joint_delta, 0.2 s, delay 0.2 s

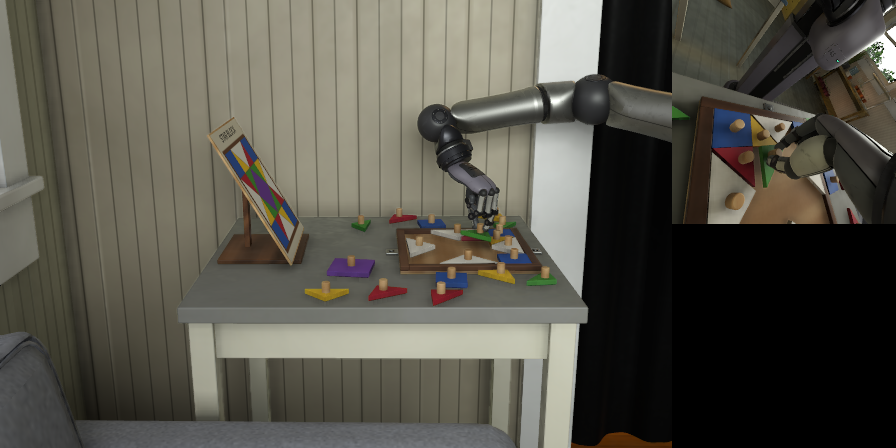R joints 102 45 70 72 -47 -102 -121, 472 -197 44, 0 0 -100, -84 54 0, 2, tips 13 29 105, 13 50 105, 6 38 53, -8 35 47. Torso joints 605. Base. Camera 363 1117 406, 27 -93 -27, -96 -27 -2

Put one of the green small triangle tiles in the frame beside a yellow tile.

R492502496498499512500498t501509497i502491497m500500500r500500500
